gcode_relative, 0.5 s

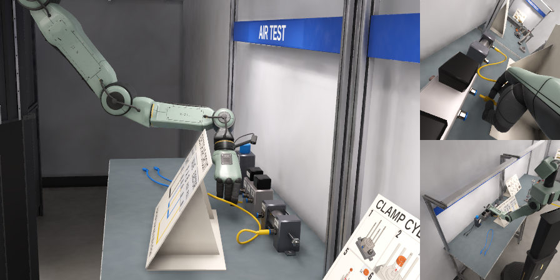R 699 106 41, -2 9 -100, 42 -91 -9, 0, tips 23 43 128, 25 67 130, 8 55 74, -14 52 66. Base. Camera 1204 -1321 565, -37 91 -21, 92 38 3

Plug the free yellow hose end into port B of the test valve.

G91 G1 X0.7 Y0.4 Z-0.2
M100 (index) 0.0 0.9 0.1
M100 (middle) 0.0 -0.2 1.5
M100 (ring) 0.0 0.0 1.4
